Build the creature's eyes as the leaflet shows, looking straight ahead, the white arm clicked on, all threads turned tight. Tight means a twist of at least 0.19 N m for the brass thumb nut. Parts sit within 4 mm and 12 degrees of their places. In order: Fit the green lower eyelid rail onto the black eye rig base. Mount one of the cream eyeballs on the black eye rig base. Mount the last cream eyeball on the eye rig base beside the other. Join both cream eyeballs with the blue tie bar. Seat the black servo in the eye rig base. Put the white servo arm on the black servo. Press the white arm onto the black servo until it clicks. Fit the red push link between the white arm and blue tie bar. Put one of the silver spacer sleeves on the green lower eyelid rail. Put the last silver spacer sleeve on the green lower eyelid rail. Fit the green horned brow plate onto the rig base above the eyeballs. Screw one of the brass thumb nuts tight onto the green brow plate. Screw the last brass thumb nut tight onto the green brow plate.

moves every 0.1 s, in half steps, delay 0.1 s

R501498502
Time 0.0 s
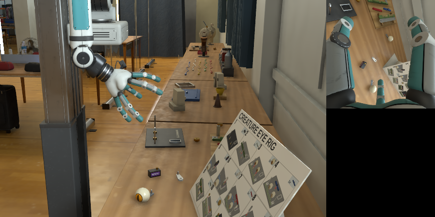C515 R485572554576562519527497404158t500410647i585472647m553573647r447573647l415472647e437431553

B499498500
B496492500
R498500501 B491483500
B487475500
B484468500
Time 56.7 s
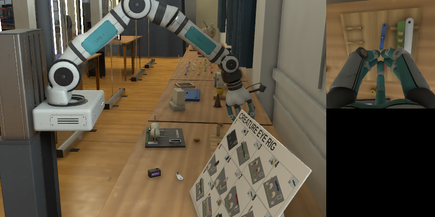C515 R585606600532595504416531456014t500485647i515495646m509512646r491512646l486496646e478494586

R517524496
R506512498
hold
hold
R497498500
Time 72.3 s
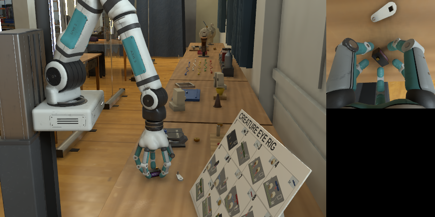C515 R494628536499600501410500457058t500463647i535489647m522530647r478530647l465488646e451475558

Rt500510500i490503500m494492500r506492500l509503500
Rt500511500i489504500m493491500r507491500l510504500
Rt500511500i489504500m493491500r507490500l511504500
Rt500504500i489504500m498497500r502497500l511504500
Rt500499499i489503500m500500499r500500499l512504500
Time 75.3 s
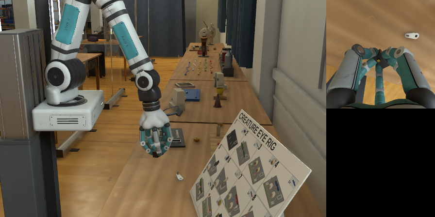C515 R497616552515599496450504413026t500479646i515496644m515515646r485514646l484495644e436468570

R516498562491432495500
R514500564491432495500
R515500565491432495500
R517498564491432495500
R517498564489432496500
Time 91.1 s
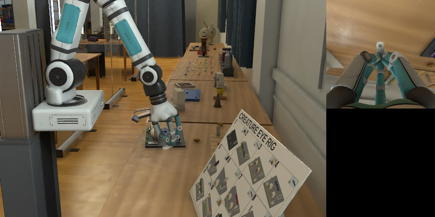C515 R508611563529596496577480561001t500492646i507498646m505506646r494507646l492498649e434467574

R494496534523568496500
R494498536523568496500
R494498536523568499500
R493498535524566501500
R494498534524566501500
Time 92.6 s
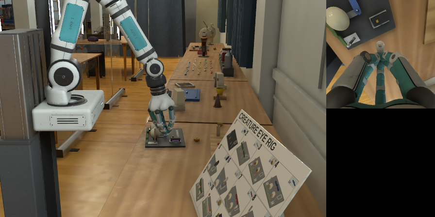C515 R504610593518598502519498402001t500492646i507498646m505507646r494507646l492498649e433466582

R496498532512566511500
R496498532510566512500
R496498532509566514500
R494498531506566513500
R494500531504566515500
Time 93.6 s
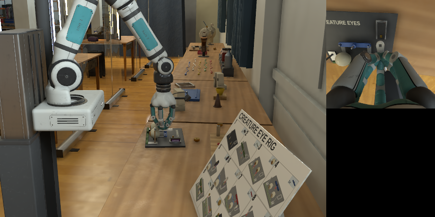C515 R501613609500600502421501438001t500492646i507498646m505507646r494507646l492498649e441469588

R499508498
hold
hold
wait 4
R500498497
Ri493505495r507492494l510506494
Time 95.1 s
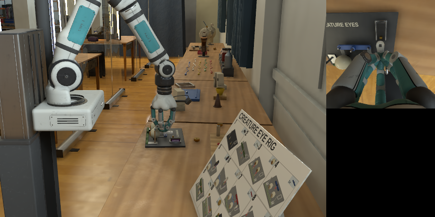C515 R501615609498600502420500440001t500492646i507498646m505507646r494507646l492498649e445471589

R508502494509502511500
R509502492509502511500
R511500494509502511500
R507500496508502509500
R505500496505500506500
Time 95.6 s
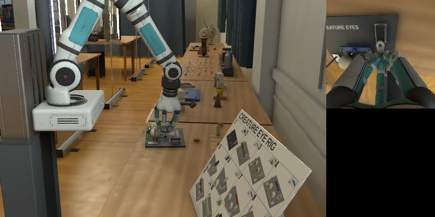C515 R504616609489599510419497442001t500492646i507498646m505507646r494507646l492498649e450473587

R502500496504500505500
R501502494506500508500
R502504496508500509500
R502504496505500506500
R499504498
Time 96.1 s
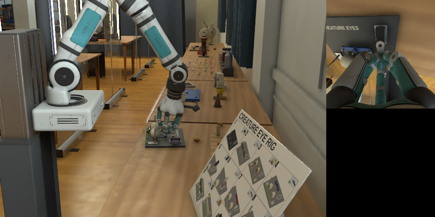C515 R505616608482597516419495442001t500492646i507498646m505507646r494507646l492498649e455475586

R494502499
R493500501
R494498502
R494498502
hold
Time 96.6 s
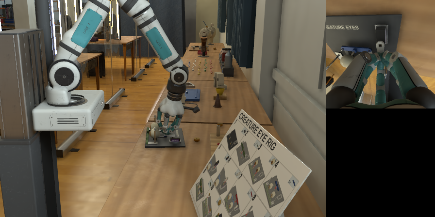C515 R504617609481597517419494442001t500492646i507498646m505507646r494507646l492498649e455476586

R499500498
R497502500492500491500
R493504501486500480500
R493504504484502477500
R494506502485504479500
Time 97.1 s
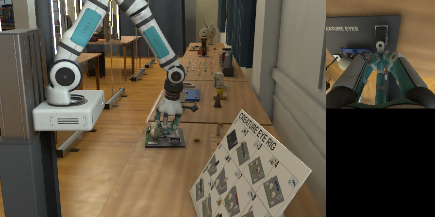C515 R504618609488599511418497442001t500492646i507498646m505507646r494507646l492498649e452474588

R496504501491504486500
R497500500496502495500
hold
hold
Rt500503498i495504496m494494495r505494495l508505495
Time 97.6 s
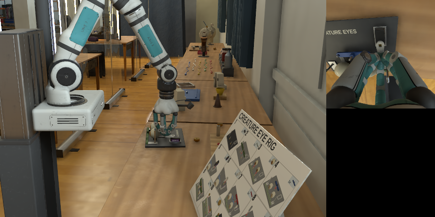C515 R504619609498600504417501444001t500492646i507498646m505507646r494507646l492498649e449473590

Rt500501500i498501499m498498499r502498499l503502499
Rt500499500i501500500m500501500r500501500l499500499
Rm500501500
Rt500499500i501500500m500501500r500501500l499500499
Rt500499500m500501500r499501500l499500499
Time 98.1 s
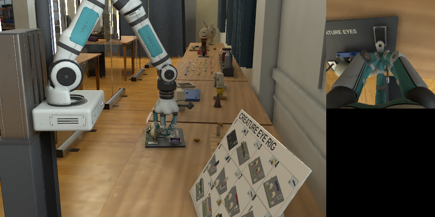C515 R504619609498600504417501444004t500491647i509498646m506508647r493509647l490498649e449473590

Rt500497499i503499499m501503499r498502499l497499499
Rt500495500i506498500m502504500r497504500l494498499
Rt500495500r498503500l495498499
Rl497498499
Ri502499501
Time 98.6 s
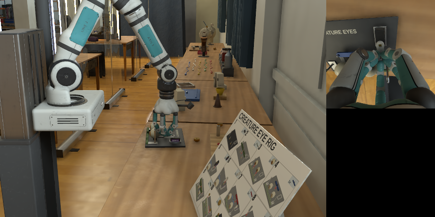C515 R504619609498600504417501444013t500486646i514496646m508512647r491512646l485496647e449473590

Rr501500500
Rl501500500
Ri499500500m501500500
hold
R499496498
R499490498500498500500
R500484497500496500500t500501500i498500500m499498500r500499500l502501500
R503482497499488498500t500504500i495501500m497496500r502496500l505502500
R504486499499480498500
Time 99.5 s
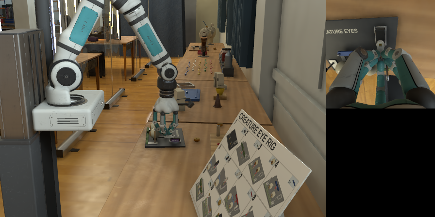C515 R504617609498600504418501443013t500485646i514496647m509512647r492512646l486495647e448472589

R507492499500474497500t500502499i496501498m497496498r502497499l505501498
R509496498500470497500t500512493i483506489m489485488r510486489l517506488
R509498498499468498500t500501500i499501499m499498499r501499499l502501499
R510498499499468498500t500502499i496502498m497496498r502497498l504502498
R510498499499468498500
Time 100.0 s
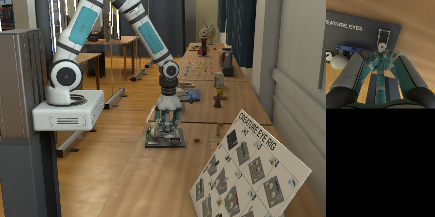C515 R506616609499600502435501424005t500489646i509497646m506508646r494509645l491497646e448472589

R509498498499468498500r503496498l505502497
R507498499499468498500
R507498499499470498500
R507500499499474498500
R506502498499478498500i496502498
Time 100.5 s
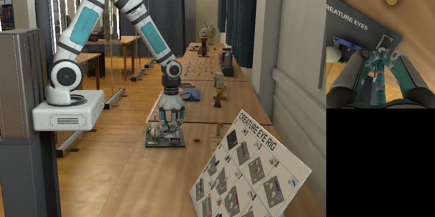C515 R509616610500600501461501408006t500488646i510497646m506509647r493509646l490497646e449473590

R503506497500484500500m496495497
R502510499500492500500
R500514497
R499514498
R499510498
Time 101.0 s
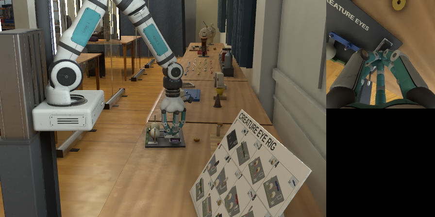C515 R510618610500600500472500404006t500488646i510497646m506508647r493509646l490497646e452474591

R499510498
R496512498i497502498
R496516498l504501498
R496522498
R497524497l503501498
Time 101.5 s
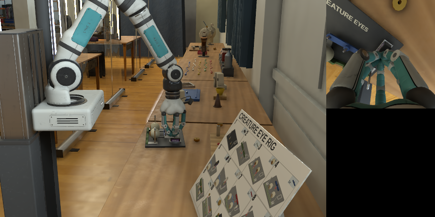C515 R511620610501600500472500404006t500488646i510497646m506508647r493509646l491497646e453475591

R497530497m497496497
R497532500t500502499
R497532500m497496497r503497499
hold
Ri498502499l503502499
Rr504497499
hold
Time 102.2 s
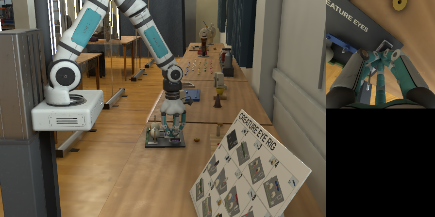C515 R511620610501600500472500404006t500488646i510497645m506508646r494509645l491497645e454475592

R497526497m497495498l502502499
R497518497m498496498
R497512500t500497500i503500500m501501499r500501500l496500500
R497506500t500488501i513497501m508509500r495509501l486497501
R499502498t500482500i520494501m512515500r491515501l479494501
R497496497t500485500m510514500r489516502l480494502
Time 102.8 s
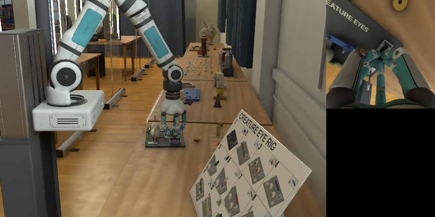C515 R511620610500600500472500404016t500481646i516495645m510512646r493511644l485496644e453475591

R496490495t500492500r489515502l484494502
R497488497r494508501l494498501
R497488500i501500500r498501500l500500501
R499486498r501498500l502501500
R499478498i499500500
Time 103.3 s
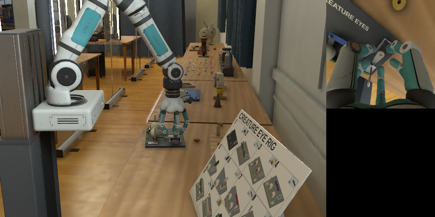C515 R510618610500600500472500404045t500470646i530491646m518524646r482526646l469490647e452474591

R499472498500500497500l502500499
R496468498502500493500m499500500l501500500
R497466497504500492500i499500500l502500500
R497472497504500492500l501500500
R497478497504500492500r499500500
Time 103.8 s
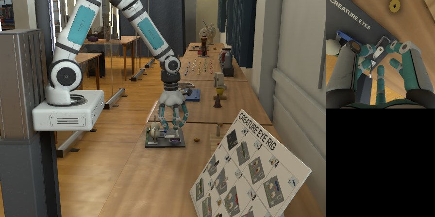C515 R510610610505600502472503404044t500470646i529491646m518524646r483524646l471491647e445471589

R497482500502500493500
R499486498501500494500
hold
hold
hold
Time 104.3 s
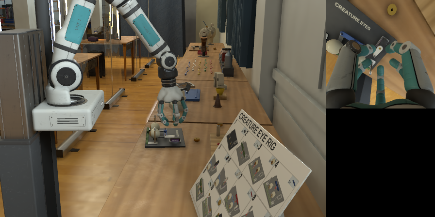C515 R510607610510599503473506404044t500470646i529491646m518524646r482524646l471491646e439469587

R503498497500492497500
R507498496501484494500
R515498496499474490500
R522498495497464487500
R530500493494452484500
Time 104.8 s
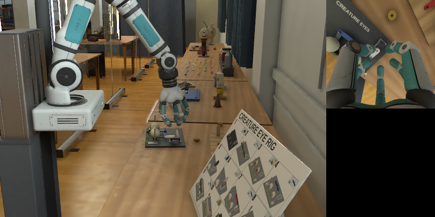C515 R513607609515599504488506401044t500470646i529491646m517524646r482524646l471491646e439469587

R536500493492442481500
R539498491491438479500
R539498491487438482500
R542500491484438484500
R543500493482436484500
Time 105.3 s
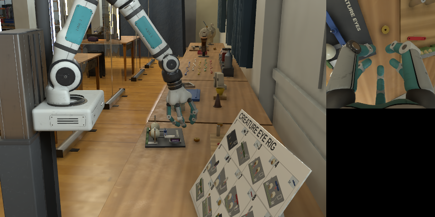C515 R525607608528596507543494410044t500470646i529491646m517524646r482524646l471491646e442469586

R543498493480434485500
R545498491478434489500
R544498490477434491500
R545498491475432492500
R546498490475432495500
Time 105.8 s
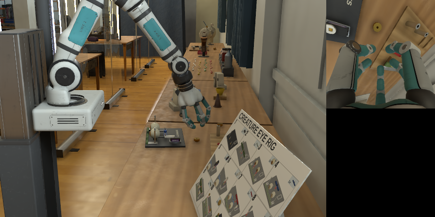C515 R538607606534594508585473455044t500470646i529491646m517524646r482524646l471491646e449472586

R546498490475434495500
R545500491476434494500
R543500493476434494500
R543500493475434495500
R543502493475438495500
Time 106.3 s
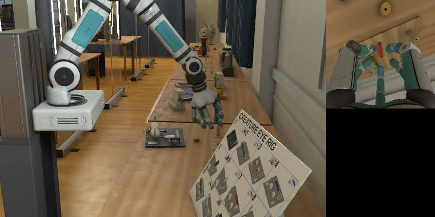C515 R551607604533594507591466522044t500470646i529491646m517524646r482524646l471491646e457477587

R542514494481448495500
R536526496486462496500
R524530498493478498500
R513526500
R504514499499498498500
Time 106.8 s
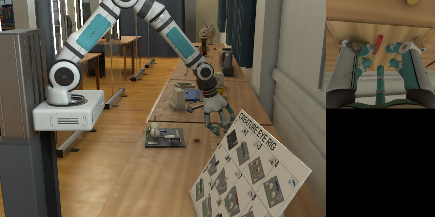C515 R560613603533594506576470558044t500470646i529491646m517524646r482524646l471491646e466483587

hold
hold
hold
hold
R502502499499500506500
R504508499499500511500
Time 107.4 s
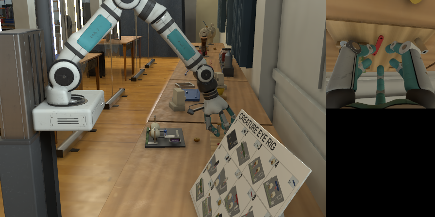C515 R561615603534594506575469558044t500470646i529491646m517524646r482524646l471491646e468484588

R507514499499500514500
R508516501497500518500
R511520501496500524500
R514522501496500527500
R513522500496502524500
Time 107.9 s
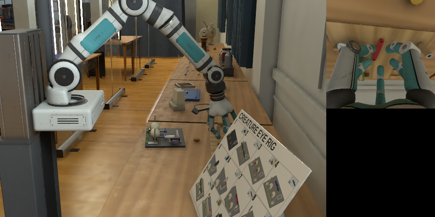C515 R563619604518598503579483559044t500470646i529491646m517524646r482524646l471491646e475491589

R508520501497502518500
R506522501499500514500
R504524499499500511500
R502520499
R499510498
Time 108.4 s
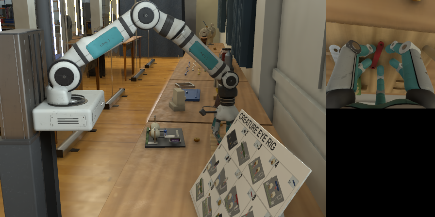C515 R565626604501600501581499558044t500470646i529491646m517524646r482524646l471491646e484502590

R499502498
R499500498
hold
hold
R500500503500498500500
R502500509t500501500
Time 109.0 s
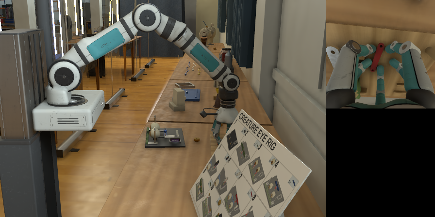C515 R566628604500600501581499558044t500470646i529491646m517524646r482524646l471491646e485503590

R503500510
R502500509500500500500
R498502501
R495502494l500501501
Rt500500501
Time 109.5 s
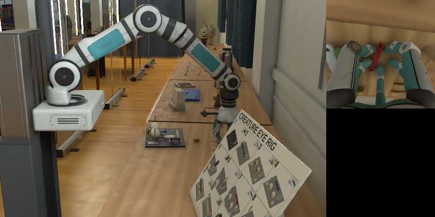C515 R566628606500600500581500559043t500471646i529491646m517524646r482524646l472490646e485504592

Rt500499501r500500501
R497502497l499499501
R497502497
Rt500498500
R496504493500502500500l498498500
R497506490500504500500t500501500m500499500r501499500l501500500
Rt500506500i496501500m498496500r502495500l505501500
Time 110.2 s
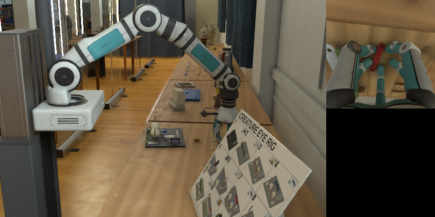C515 R566628605500600500581500559043t500471646i529491646m517524646r484524647l473492646e485504591

Rt500509500i493502500m495494500r504492500l509503500
Rt500511500i490503500m494492500r505491500l511503500
Rt500510500i489503500m493491500r506490500l510503500
Rt500499500i490503500m496494500r502495500l499500500
Ri494501500m497496500r503494499l498499499
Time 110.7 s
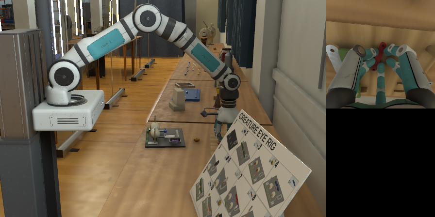C515 R566627604500600500582500558025t500480647i521494647m512516647r489518647l480494648e485504591

Rt500502498i498499499m499499499r501496498l504501498
Rt500509497i497500497m497496497r503494497l510504496
R495506497t500511497i495501497m496495496r504494497l513505495
Ri493500497r502493497
R497500500i493498498r501492497l509504496
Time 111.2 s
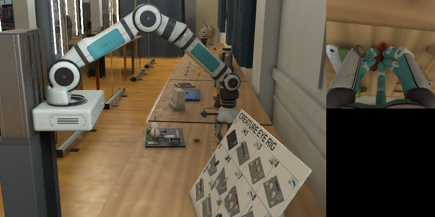C515 R566627604500600500582500558016t500481647i517497646m507510644r493515646l482494646e485504591

R496494501
R494480499502500496500i493499497r501492496l508504496
R493466498502500490500t500505497i492499496m498498499r502492496l508505496
R492458496503500487500t500506497i491499496m497497498r502491495l509506495
R492458496503500487500
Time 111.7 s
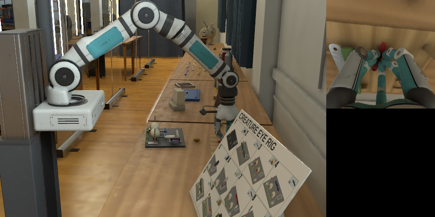C515 R566624605503600500582497558011t500485646i516499645m506509643r495514645l485492646e482500590

R493468498502502490500
R493478498502502493500
R496488498501500494500
hold
hold
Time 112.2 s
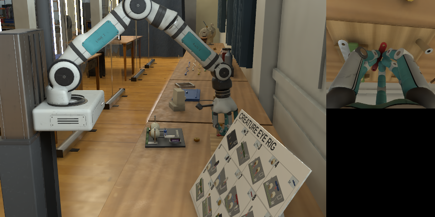C515 R564617604512599502581489557010t500485646i515499645m506508643r495513645l486492646e477493589

hold
R490494501503504497500
R477488504505512493500
R463484505507520489500
R451480510508526488500
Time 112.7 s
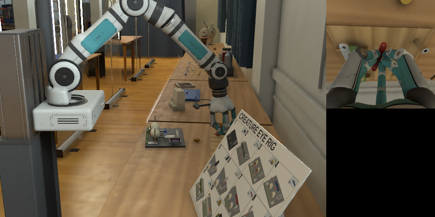C515 R561615605516599503584485552010t500485646i515499645m506508643r495513645l486492646e474490589

R435476515513534484500
R419474518517544483500
R404476522521550488500
R398482525523554494500
R398490525522554505500
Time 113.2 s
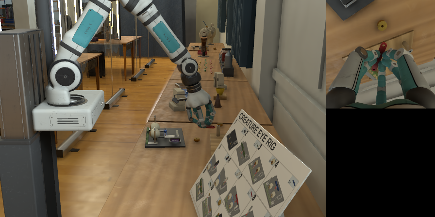C515 R541609611531595508594468512010t500485646i515499645m506508643r495513645l486492646e456476589

R403496524518554516500
R416498521512548524500
R430498519507540528500
R445496515502532530500
R452498511498526533500
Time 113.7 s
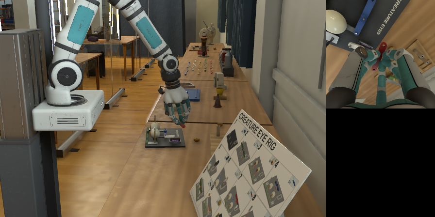C515 R517608617518598508593485466010t500485646i515499645m506508643r495513645l486492646e443470589

R459498510497524531500
R464500509496522529500
R468504508495518525500
R473510505494514521500
R481518503497510513500
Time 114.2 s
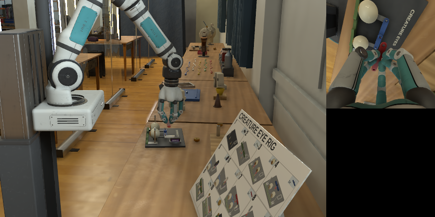C515 R506609620493600502585507447010t500485646i515499645m506508643r495513645l486492646e446472592

R488522502499504506500
R494512499500502503500
hold
hold
R499506498
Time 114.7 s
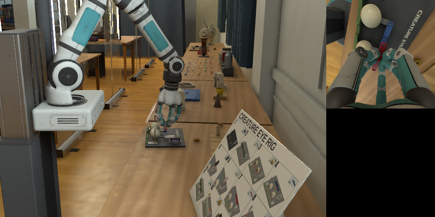C515 R504613620488599501582511444010t500485646i515499645m506508643r495513645l486492646e450474594

R499512498
R499512498
R499510498
R499508498
R497506497
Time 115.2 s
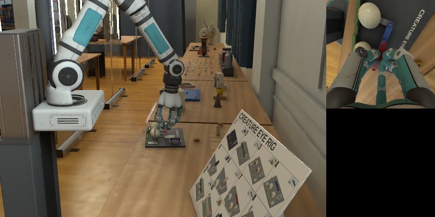C515 R504616621488599501582511444010t500485646i515499645m506508643r495513645l486492646e452475595

R497506497
R497506500
R497508500
R499508498
hold
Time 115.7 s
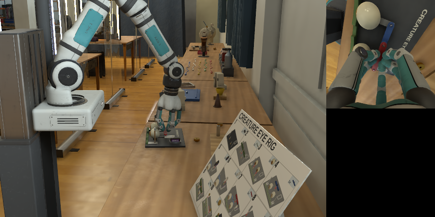C515 R504618621488599501582511444010t500485646i515499645m506508643r495513645l486492646e453476595

R499500498
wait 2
Rt500505497i493499496m499498499r502492496l507506495
Rt500501499i498497499m502503501r498497499l502504498
Rt500496500i503495501m505507503r495502501l496502500
Rt500494501i505495502m506509504r493504502l494502501
Rt500494501i505495502m505507503r493503501l494502501
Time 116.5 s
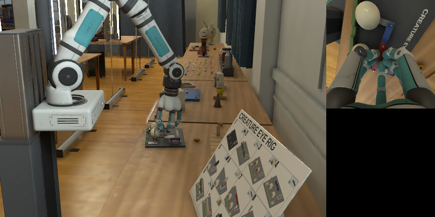C515 R504619621488599502582510444016t500483646i517497645m509512644r492515646l484493646e454476595

Rt500497500r494503501l496501500
Ri501498500r497501500l499500500
hold
hold
Ri500501500r500499500
